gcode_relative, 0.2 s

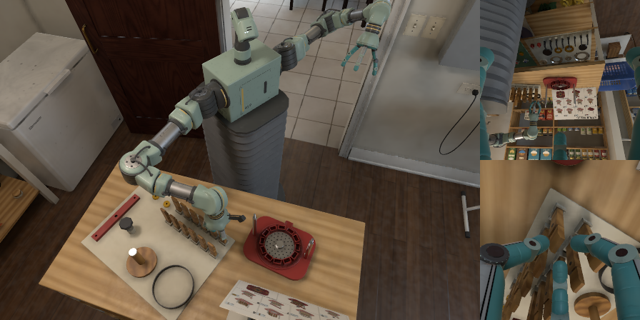R 394 -428 154, 0 0 -100, 27 -96 0, 28, tips 0 -22 147, 19 11 147, -19 11 146. L 257 466 363, 22 -54 -82, 65 71 -29, 142, tips 0 82 147, 71 -41 147, -71 -41 147. Base. Camera 845 -632 1279, -47 34 -81, 62 78 -4

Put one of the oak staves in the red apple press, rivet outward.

T1 G91 G1 X-0.6 Y0.5 Z-16.3 A0.0 B0.0 C0.0 S28.0
